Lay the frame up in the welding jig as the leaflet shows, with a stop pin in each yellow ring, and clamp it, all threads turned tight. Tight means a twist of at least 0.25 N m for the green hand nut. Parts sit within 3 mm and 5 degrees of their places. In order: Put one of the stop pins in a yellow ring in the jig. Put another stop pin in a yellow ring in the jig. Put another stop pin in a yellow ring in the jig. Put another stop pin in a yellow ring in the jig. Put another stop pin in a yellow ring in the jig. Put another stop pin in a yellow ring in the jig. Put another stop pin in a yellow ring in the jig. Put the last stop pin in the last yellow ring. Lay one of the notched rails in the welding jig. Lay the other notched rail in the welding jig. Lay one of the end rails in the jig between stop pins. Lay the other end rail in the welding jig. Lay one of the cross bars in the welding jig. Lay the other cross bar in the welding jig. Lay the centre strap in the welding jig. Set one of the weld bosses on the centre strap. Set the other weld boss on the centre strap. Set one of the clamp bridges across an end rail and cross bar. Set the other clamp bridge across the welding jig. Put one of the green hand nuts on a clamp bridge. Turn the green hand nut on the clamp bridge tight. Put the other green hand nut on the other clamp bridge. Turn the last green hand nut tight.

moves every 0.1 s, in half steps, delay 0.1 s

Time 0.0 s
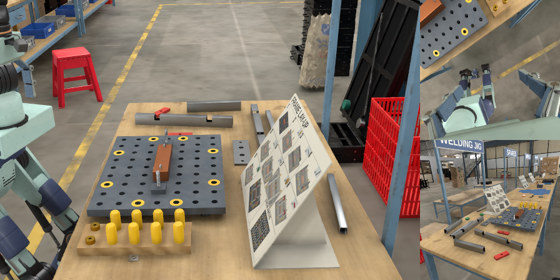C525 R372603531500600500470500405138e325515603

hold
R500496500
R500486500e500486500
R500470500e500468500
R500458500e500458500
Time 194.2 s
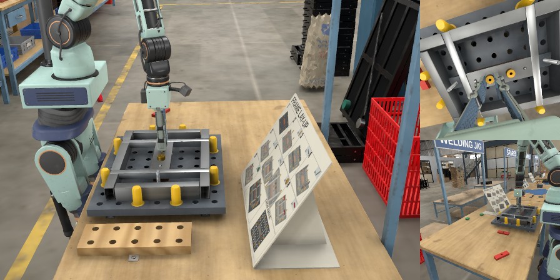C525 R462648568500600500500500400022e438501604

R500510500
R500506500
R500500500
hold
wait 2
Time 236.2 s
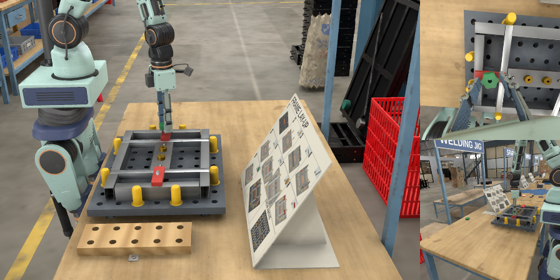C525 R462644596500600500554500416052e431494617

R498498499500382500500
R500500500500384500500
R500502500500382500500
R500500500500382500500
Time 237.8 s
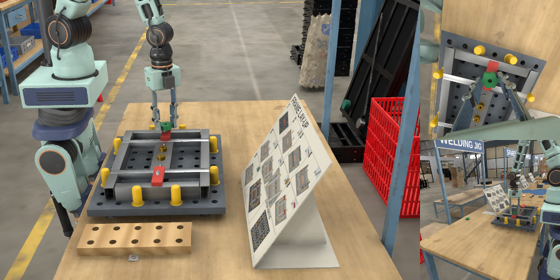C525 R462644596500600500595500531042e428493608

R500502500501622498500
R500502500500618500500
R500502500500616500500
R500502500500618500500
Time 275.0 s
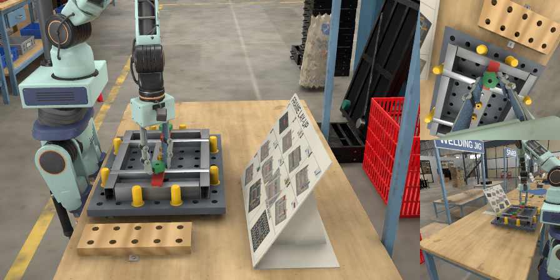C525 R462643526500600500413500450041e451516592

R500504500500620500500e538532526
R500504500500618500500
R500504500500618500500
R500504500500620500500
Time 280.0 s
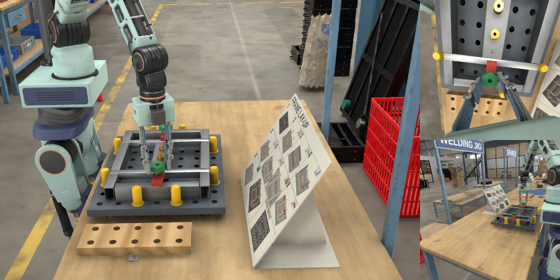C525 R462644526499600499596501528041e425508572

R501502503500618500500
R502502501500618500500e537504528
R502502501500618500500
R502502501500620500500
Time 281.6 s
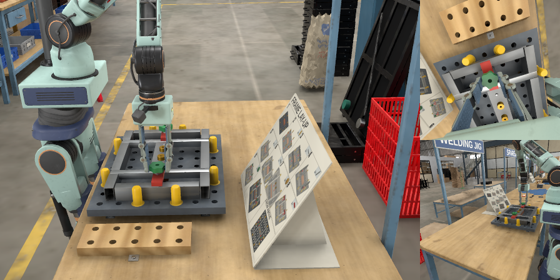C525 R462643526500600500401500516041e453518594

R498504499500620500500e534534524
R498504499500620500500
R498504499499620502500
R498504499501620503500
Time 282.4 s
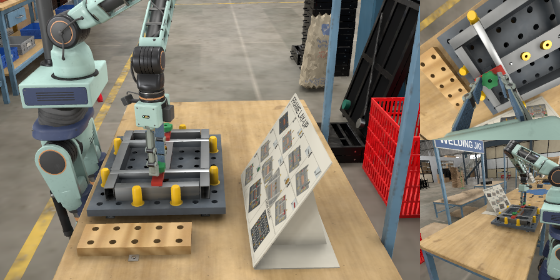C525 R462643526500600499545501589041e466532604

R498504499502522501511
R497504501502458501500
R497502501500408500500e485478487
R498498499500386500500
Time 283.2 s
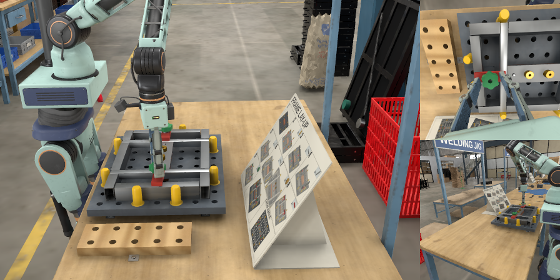C525 R462644526500600499457500590053e460524599

R502500501500380500500
R500500500500382500500
R500498500500380500500
R500498500500382500500
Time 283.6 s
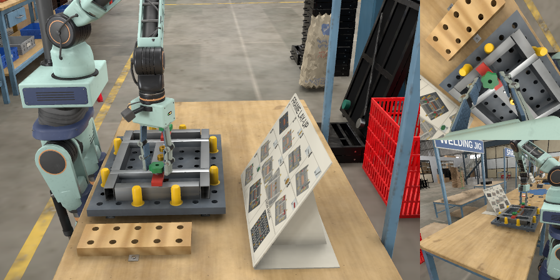C525 R462644526500600499402500522053e453517593

R500500500500382500500e472482478
R500500500500384500500
R500500500500382500500
R500498500500382500500
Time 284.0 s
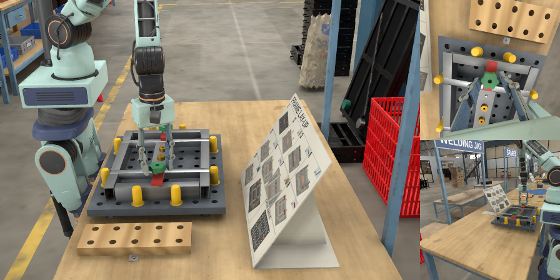C525 R462644526500600499415499447053e448514590

R500500500500382500500
R500500500500382500500
R500500500500382500500
R500498500500382500500e472492478
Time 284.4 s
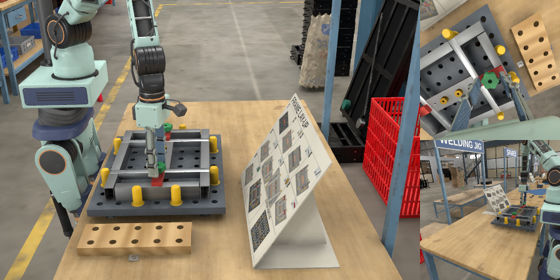C525 R462644526500600499499499400053e438510582

R500498500500382500500
R500500500500382500500
R500500500500382500500
R500500500500384500500
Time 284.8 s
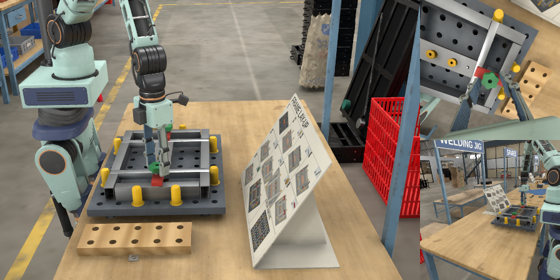C525 R462644526500600499570500428053e433509578

R500500500500384500500
R500500500500382500500
R500500500500388500480
R500500500500428500500
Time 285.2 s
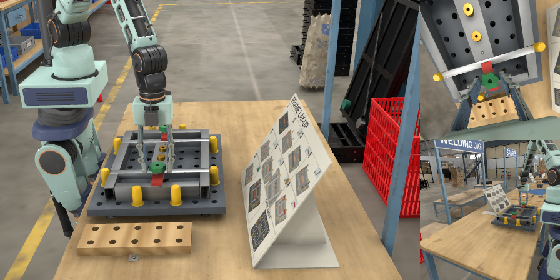C525 R462644526500600499600501509053e426508572

R500500500500470500500
R500500500500492500500e490500493
hold
hold
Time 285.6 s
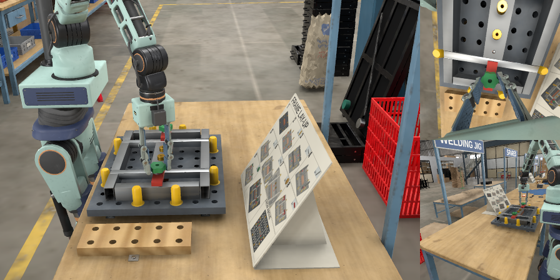C525 R462644526500600499591501542042e422508570

hold
hold
hold
R500500500500550500500
R500500500500600500500
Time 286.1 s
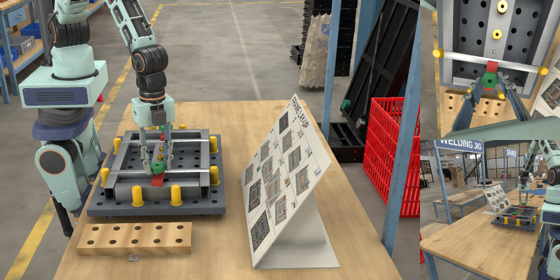C525 R462644526500600499593501538042e422508570

R500500500500618500500
R500500500500618500500
R500502500500618500500
R500502500500620500500
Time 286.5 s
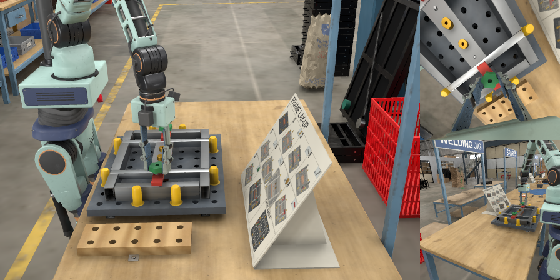C525 R462644526499600500588500453042e428508574

R500502500500620500500e538506529
R500502500500618500500
R502502501499618502500
R500502500499620502500
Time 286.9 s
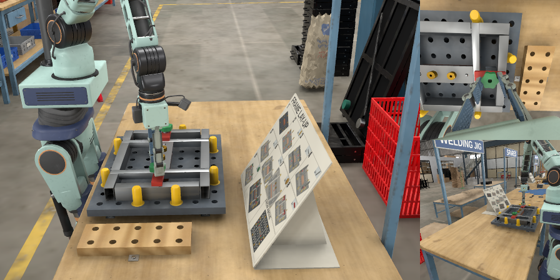C525 R462644526499600500507500400042e438510581

R500502500500618500500
R500502500500618500500
R500502500499618502500
R500502500499618502500e540520530
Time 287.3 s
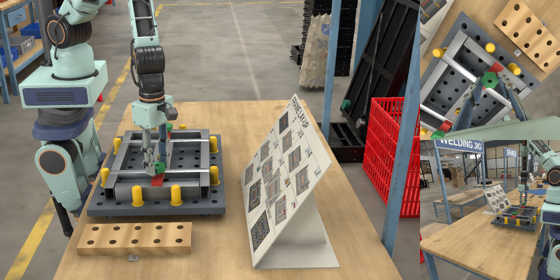C525 R462644526500600500426499433042e444512587

R500502500500618500500
R500502500499618502500
R500502500499618502500
R498502499500618500500e538528526
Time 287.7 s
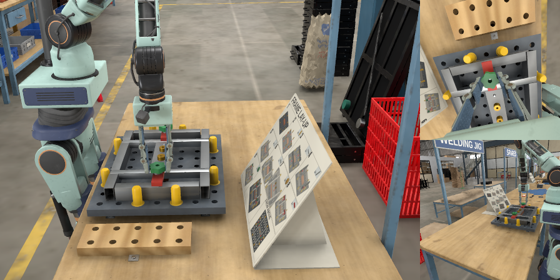C525 R462644526500600500401500516042e452517593

R498502499500618500500
R498504499499620502500
R498504499499620502500
R498504499499618502500
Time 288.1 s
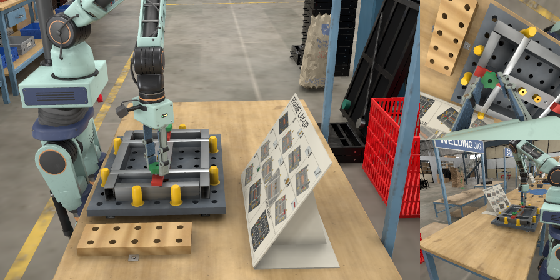C525 R462644526500600500450500587042e459523598

R498504499500618500500
R498504499500616500500e528536519
R498504499502614501500
R498504499501606503500
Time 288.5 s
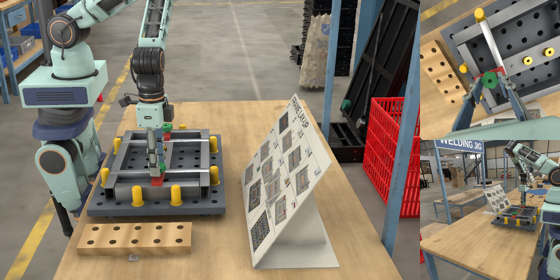C525 R462644526500600499535500594042e465530602

R498504499501568503500
R498504499500522500511
R498504499500460500500
R497502501500408500500e485480487
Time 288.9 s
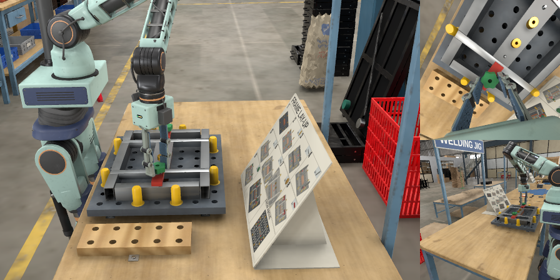C525 R462644526500600499551501586052e465531603

R499498502500384500500
R499500502500382500500
R500500500500382500500
R500500500500382500500
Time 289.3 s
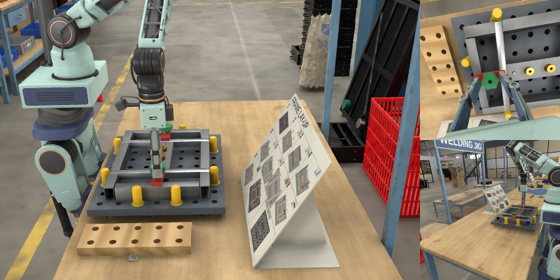C525 R462644526500600499467500594053e460524599

R502498501500380500500e475474480
R500498500500382500500
R500500500500382500500
R500500500500382500500
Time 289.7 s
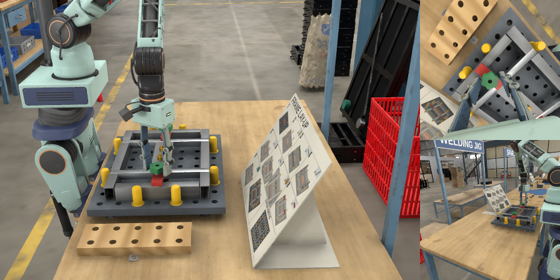C525 R462644526500600499406500533053e454518594

R500500500500382500500
R500500500500382500500
R500498500500382500500
R500498500500382500500e472484478
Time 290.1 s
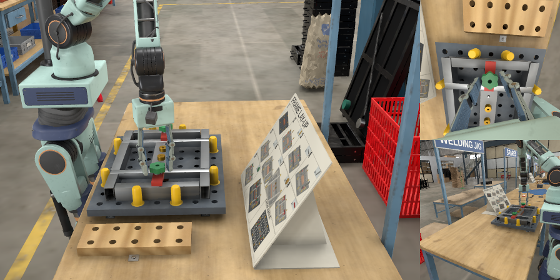C525 R462644526500600499410499457053e448514589

R500500500500382500500
R502500501500380500500
R500500500500384500500
R500500500500384500500
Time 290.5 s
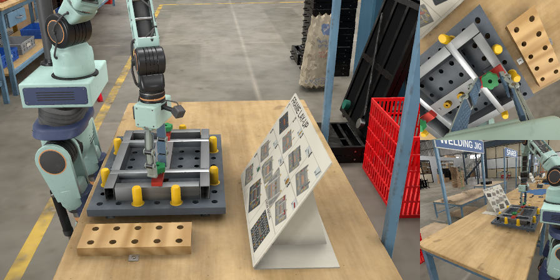C525 R462644526500600499477499403053e441511584

R500500500500382500500
R500500500500382500500
R500498500500382500500
R500498500500384500500e472496481
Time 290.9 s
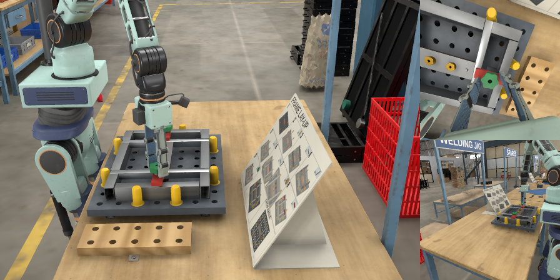C525 R462644526500600499562500421053e434509578

R500500500500382500500
R500500500500384500500
R498500499500382500500
R500500500500390500480
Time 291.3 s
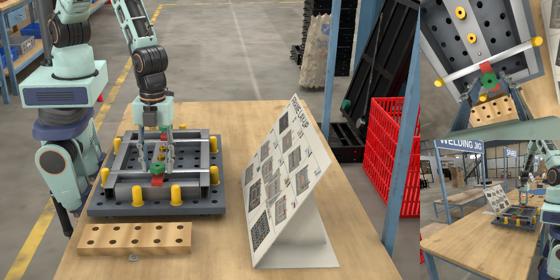C525 R462644526500600499600500510053e425508572

R500500500500430500500e473502479
R500500500500470500500
hold
hold
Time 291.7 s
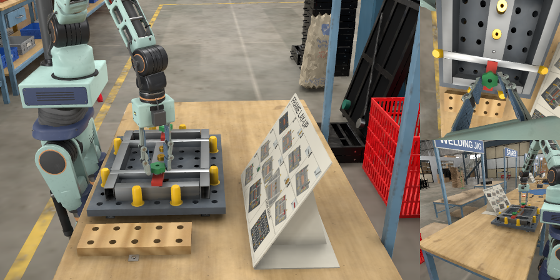C525 R462644526500600499591501542042e422508569

hold
hold
R499502502500550500500
R499502502500600500500
R499502502500616500500
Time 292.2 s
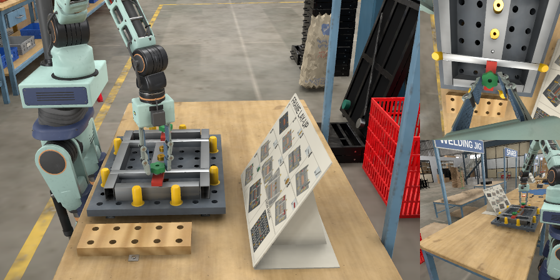C525 R462644526500600499599500517042e424508571

R501502503500618500500
R502502501500620500500
R502502501500618500500
R502502501500618500500
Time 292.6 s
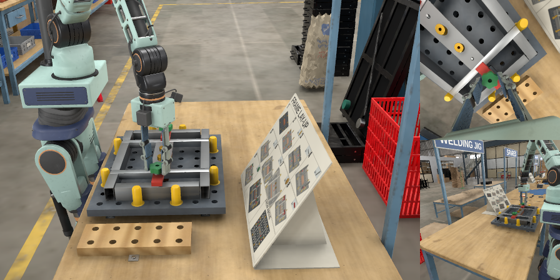C525 R462644526499600499582500442042e429508575

R502502501500620500500
R502502501500618500500
R502502501500616500500
R502502501500620500500
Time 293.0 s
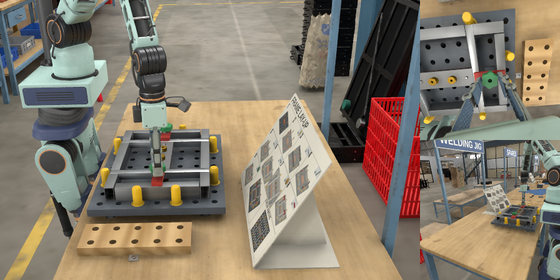C525 R461644526499600500495500400042e438510581

R503504499500618500500
R501504498500618500500e538516529
R501504498500618500500
R501504498500618500500
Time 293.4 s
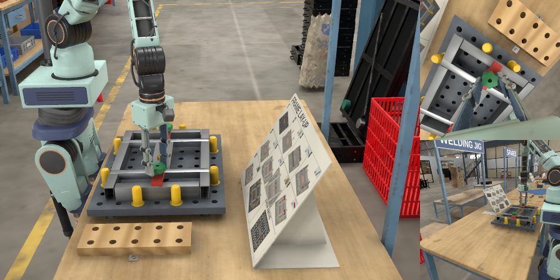C525 R462644526499600500426500433042e444512586

R501504498500618500500
R501504498499618502500
R499504497499618502500
R499504497499620502500e538530526
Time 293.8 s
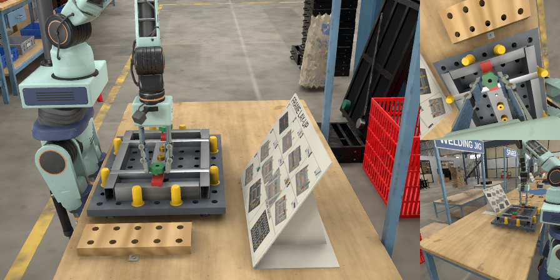C525 R462644526500600500404500526042e452517592

R498504499499620502500
R498504499499618502500
R498504499499620502500
R498504499500620500500e533536523
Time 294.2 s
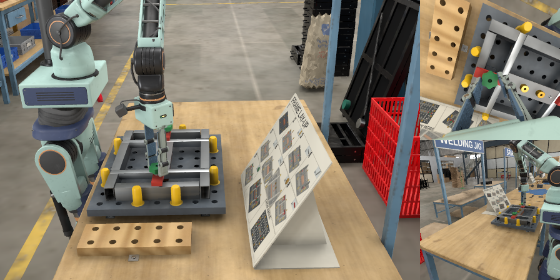C525 R462644526500600500460500592042e459523598

R498504499500618500500
R498504499499616502500
R498504499501606503500
R497504501502568501500
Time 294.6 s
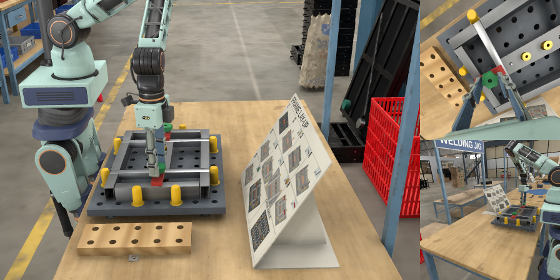C525 R462644526500600499545500589042e465530602

R497504501500522500511
R497504501500460500500
R497504501500408500500e485482487
R498500499500384500500
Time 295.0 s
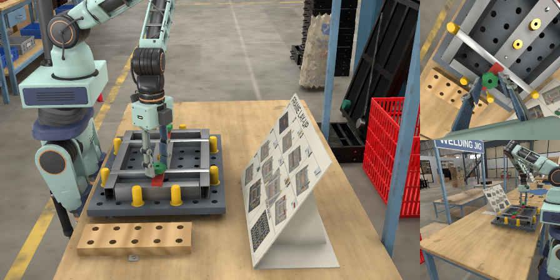C525 R462645526500600499542501591053e463528601

R500500500500382500500
R500498500500382500500
R500500500500382500500
R500500500500384500500
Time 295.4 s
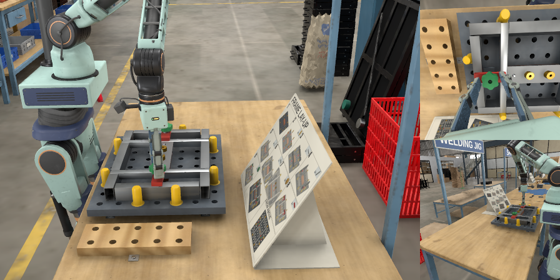C525 R462645526500600500466500594053e459523598

R500500500500382500500e475476480
R500498500500382500500
R502500501500382500500
R501500498500382500500
